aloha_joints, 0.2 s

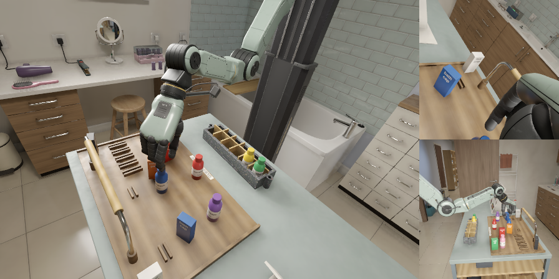R joints -12 32 77 11 -75 -17, 746 194 131, -1 0 -100, 88 48 -1, 20, tips 20 29 148, 20 84 151, 8 52 89, -14 48 80. Torso joints 774. Base. Camera 966 550 527, -57 -55 -61, -75 65 12
[-0.203, 0.560, 1.348, 0.186, -1.300, -0.290, 0.17, 0.020, 0.029, 0.148, 0.020, 0.084, 0.151, 0.008, 0.052, 0.089, -0.014, 0.048, 0.080, 0.774, 0.000, 0.000, 0.000]

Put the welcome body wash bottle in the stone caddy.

[-0.193, 0.586, 1.294, 0.186, -1.266, -0.299, 0.17, 0.020, 0.029, 0.148, 0.020, 0.083, 0.150, 0.008, 0.053, 0.089, -0.014, 0.048, 0.080, 0.774, 0.000, 0.000, 0.000]
